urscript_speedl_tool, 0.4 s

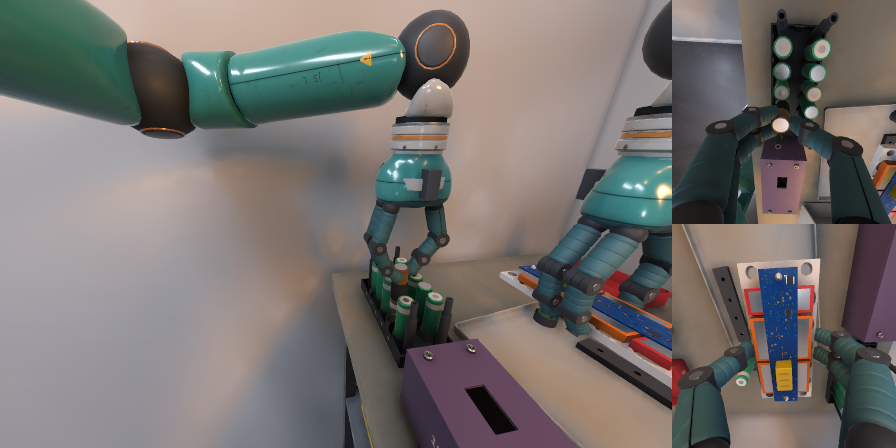R 265 156 184, 0 100 -1, -98 0 -17, 62, tips 0 -40 145, 12 39 146, -12 39 146. L 91 157 265, 0 100 0, 99 0 17, 9, tips 0 13 144, 12 -13 146, -12 -14 146. Base. Head 33 20. Camera 266, 0 34 94, 100 0 0

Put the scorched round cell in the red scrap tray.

speedl(in_tool([-0.073, 0.094, -0.060, 0.00, 0.00, 0.00]), a=5) # right
rq_move(160) # right
set_thumb([0.000, 0.000, 0.000]) # right
set_index([0.000, 0.000, 0.000]) # right
set_middle([0.000, 0.000, 0.000]) # right
speedl(in_tool([-0.022, -0.048, -0.182, 0.02, 0.01, 0.00]), a=5) # left
rq_move(255) # left
set_thumb([0.000, 0.000, 0.000]) # left
set_index([0.000, 0.000, 0.000]) # left
set_middle([0.000, 0.001, -0.002]) # left
set_base([0.000, 0.000, 0.000])
set_head([0.00, 0.00])
